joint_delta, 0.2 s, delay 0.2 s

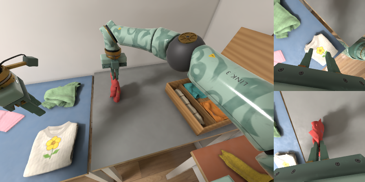R joints 107 -2 -105 40 -102 99 6, 634 -21 149, 0 8 -100, 6 -100 -8, 6. L joints 115 59 -94 116 132 -105 31, 464 249 204, 8 -8 -99, -86 -50 -3, 40. Torso joints 267. Base. Head -14 46. Camera 174 -20 503, 68 -17 -72, -25 -97 0

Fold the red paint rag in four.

R562566487612500536412494 B500500500 E501500
